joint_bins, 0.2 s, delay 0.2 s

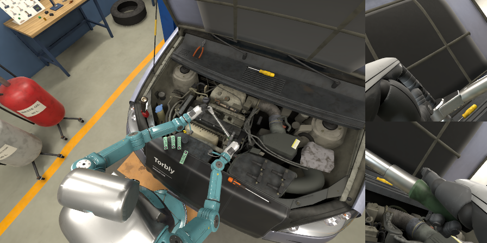R joints 35 16 -33 70 -53 -32 103, 696 -218 953, 77 9 -63, 62 -37 70, 0, tips 67 97 75, 21 34 72, 5 32 61. L joints 60 4 -57 39 61 25 -16, 750 28 1057, 86 -34 -39, -35 18 -92, 0, tips 21 -44 80, 17 -49 125, 6 -43 75. Torso joints 369. Base. Camera 200 -247 2006, 35 33 -88, 59 -81 -7

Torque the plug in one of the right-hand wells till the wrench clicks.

128 128 128 128 127 128 129 0 128 128 128 128 128 128 128 128 128 128 128 128 128 128 128 128 0 128 128 128 128 127 129 128 128 128 128 128 128 128
